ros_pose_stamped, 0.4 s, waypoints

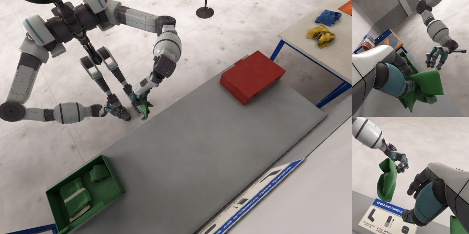R 659 -91 1021, 88 45 -17, 15 8 99, 41, tips 21 28 154, 30 89 155, 6 89 155. L 771 69 1206, -2 -16 -99, 18 97 -16, 4, tips 24 -60 150, 30 -85 154, 5 -83 153. Base. Camera 1300 -29 1988, -38 20 -90, 60 80 -7
right_pose: {position: {x: 0.6588, y: -0.0912, z: 1.0213}, orientation: {x: 0.398, y: 0.652, z: 0.552, w: 0.335}}
right_gripper: {position: 0.0408}
right_thumb: {thumb_x: 0.0214, thumb_y: 0.0280, thumb_z: 0.1535}
right_index: {index_x: 0.0297, index_y: 0.0893, index_z: 0.1545}
right_middle: {middle_x: 0.0060, middle_y: 0.0890, middle_z: 0.1546}
left_pose: {position: {x: 0.7705, y: 0.0695, z: 1.2060}, orientation: {x: -0.093, y: -0.992, z: 0.082, w: 0.004}}
left_gripper: {position: 0.0040}
left_thumb: {thumb_x: 0.0239, thumb_y: -0.0597, thumb_z: 0.1501}
left_index: {index_x: 0.0305, index_y: -0.0848, index_z: 0.1538}
left_middle: {middle_x: 0.0054, middle_y: -0.0834, middle_z: 0.1534}
base: {forward: 0.0000, left: 0.0000, turn_left: 0.000}

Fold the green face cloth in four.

right_pose: {position: {x: 0.6863, y: -0.0584, z: 1.0280}, orientation: {x: 0.387, y: 0.649, z: 0.563, w: 0.334}}
right_gripper: {position: 0.0363}
right_thumb: {thumb_x: 0.0214, thumb_y: 0.0300, thumb_z: 0.1535}
right_index: {index_x: 0.0296, index_y: 0.0864, index_z: 0.1545}
right_middle: {middle_x: 0.0060, middle_y: 0.0864, middle_z: 0.1546}
left_pose: {position: {x: 0.7709, y: 0.0699, z: 1.2058}, orientation: {x: -0.094, y: -0.992, z: 0.082, w: 0.004}}
left_gripper: {position: 0.0000}
left_thumb: {thumb_x: 0.0251, thumb_y: -0.0802, thumb_z: 0.1396}
left_index: {index_x: 0.0298, index_y: -0.0677, index_z: 0.1489}
left_middle: {middle_x: 0.0059, middle_y: -0.0764, middle_z: 0.1507}
base: {forward: 0.0001, left: 0.0000, turn_left: 0.000}
